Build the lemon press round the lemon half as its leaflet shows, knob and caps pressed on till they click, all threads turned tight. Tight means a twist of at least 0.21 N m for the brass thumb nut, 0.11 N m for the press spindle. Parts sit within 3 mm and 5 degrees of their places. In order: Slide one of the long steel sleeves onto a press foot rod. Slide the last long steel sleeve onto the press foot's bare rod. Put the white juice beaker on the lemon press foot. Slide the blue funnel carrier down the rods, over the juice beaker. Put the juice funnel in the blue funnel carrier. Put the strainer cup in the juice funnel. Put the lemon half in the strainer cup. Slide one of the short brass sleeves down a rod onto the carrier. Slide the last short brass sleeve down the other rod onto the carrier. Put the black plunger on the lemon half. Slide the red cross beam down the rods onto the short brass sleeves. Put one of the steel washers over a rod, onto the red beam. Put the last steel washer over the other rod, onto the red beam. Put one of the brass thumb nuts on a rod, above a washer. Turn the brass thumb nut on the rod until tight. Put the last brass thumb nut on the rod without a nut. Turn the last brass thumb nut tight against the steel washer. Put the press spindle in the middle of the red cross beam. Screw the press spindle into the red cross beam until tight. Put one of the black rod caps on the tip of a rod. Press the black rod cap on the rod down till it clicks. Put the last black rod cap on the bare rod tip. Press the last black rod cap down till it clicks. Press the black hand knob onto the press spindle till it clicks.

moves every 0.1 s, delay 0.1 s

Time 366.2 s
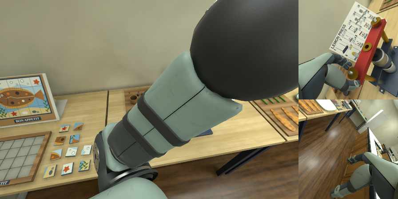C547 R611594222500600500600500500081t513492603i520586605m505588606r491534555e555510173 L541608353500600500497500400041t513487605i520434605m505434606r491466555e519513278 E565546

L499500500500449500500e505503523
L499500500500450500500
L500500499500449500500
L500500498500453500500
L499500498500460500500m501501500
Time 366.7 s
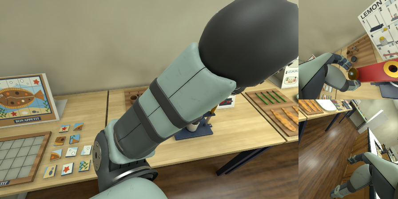C547 R611594222500600500600500500081t513492603i520586605m505588606r491534555e555510172 L541608352500600501580500440041t513487605i520434605m505434606r491466555e526519289 E565546

L498500499500469500500t500496500i500504500m501504500
L498500500500478500500t500495500i500505500m500505500
L498499500499487499500m500506500
L499499499499494499500t500496500i500504500m500506500
L499499499500498500500t500496500i500504500m500506500
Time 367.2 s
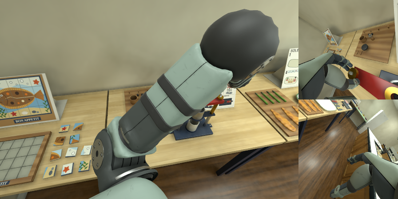C547 R611594222500600500600500500081t513492603i520586605m505588606r491534555e555510172 L541608351501600500596499473030t513483605i520439605m505441606r491466555e528522296 E565546

L499500499t500496500i500504500m500506500
Lt499500500i500504500m500506500
L499500500500500500500i500504501m500501500
Li500504500
Lt500498500i500501500m500503499
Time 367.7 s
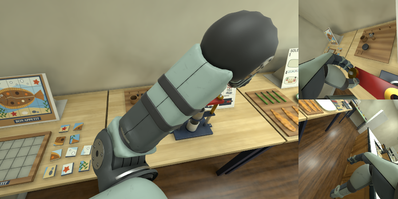C547 R611594222500600500600500500081t513492603i520586605m505588606r491534555e555510172 L541608352500600500597500474026t513483605i520444606m505444606r491466555e529522296 E565546

Lt501490498i499503499m500506498
L499500499500503500500t501484496i499505498m500509497r500500497
L499499499500507500500i499506498
L499499499500514500500t501485496i499507498m499509496
L499499500500524499500m499509497r500500498
L498499500500534499500t500486497r500500498
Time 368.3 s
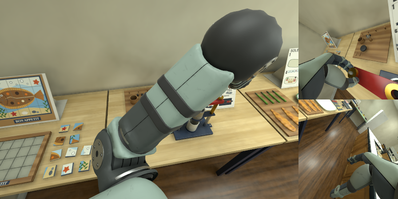C547 R611594222500600500600500500081t513492603i520586605m505588606r491534555e555510172 L541608352500600500588500453022t514480604i520445605m505446606r491466552e527520292 E565546

L499499500500543500500r500500498
L499499500500548500500
L499500500500548499500t499485496r500499498
L499500500500548499500t499483495i499507498m500510496
L499499500500549500500t499482495i499508498r500499498
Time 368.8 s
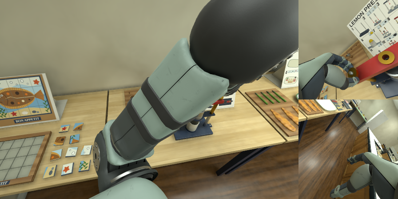C547 R611594222500600500600500500081t513492603i520586605m505588606r491534555e555510172 L541608352500600500519500402022t514480605i520445605m505446606r491465549e517512284 E565546

L499500500500549500500t499480494i499509497m500511495r500499498
L499500500500549499500
L499500500500549499500t498480494e464492533
L499500500500548500500r500499499e480499526
L500499499500548500500e495505525
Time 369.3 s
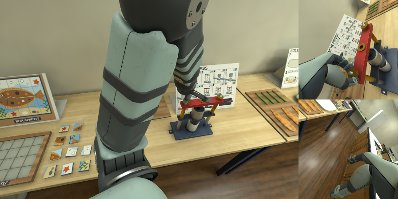C547 R611594222500600500600500500081t513492603i520586605m505588606r491534555e556510172 L542608352500600500432500426022t514480604i520445605m505446606r491464547e500507297 E565546

L500499499500549500500e507510528
L500499500500550500500e515515531
L500499500501550500500e508517535
L499499500500550500500
L499499500500549500500
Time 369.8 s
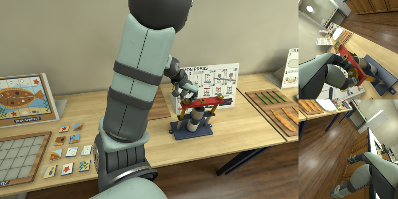C547 R611594222500600500600500500081t513492603i520586605m505588606r491534555e556510172 L543608352500600500400500502022t512480605i520446605m505446606r491463547e502514314 E565546

L499499500500549500500
L500499499500549500500
L500499499500550501500
L499499499500550501500
L499499499500544501500
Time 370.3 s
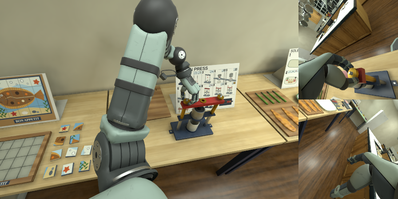C547 R611594222500600500600500500081t513492603i520586605m505588606r491534555e556510172 L543608351501600500451500587022t513480604i520446605m505446606r491463547e504526330 E565546

L499499499500536501500e500519517
L499499499501527500500
L499499499501517500500
L500499499500509501500
Lt500483495i499507498m499510496
